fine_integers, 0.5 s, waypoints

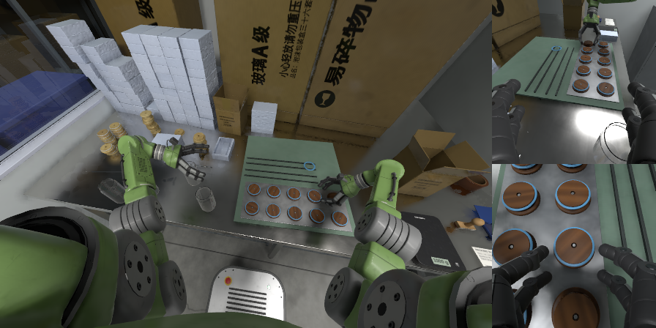R 512 -308 817, 0 59 -81, 100 0 0, 60, tips 18 -38 147, 18 38 147, -18 38 147, -18 -37 146. L 505 239 978, 15 -90 -40, -99 -17 -1, 126, tips 19 73 146, 18 -73 147, -18 -73 147, -18 73 147. Base. Camera 108 10 1510, 61 8 -79, 13 -99 0
51239,-30784,81686,-18601,-18597,-6076,5960,1797,-3769,14695,1842,3791,14675,-1842,3798,14679,-1842,-3737,14607,50450,23877,97792,16553,-14040,10824,12610,1860,7300,14649,1842,-7295,14667,-1842,-7278,14683,-1842,7292,14677,0,0,0

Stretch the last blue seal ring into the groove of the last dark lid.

53654,-29967,83686,-21120,-17461,-5290,3453,1797,-2341,14699,1842,2447,14679,-1842,2440,14682,-1842,-2430,14698,50457,23865,97788,16633,-14113,10749,12610,1858,7329,14697,1842,-7287,14673,-1842,-7270,14689,-1842,7284,14683,-45,-38,0
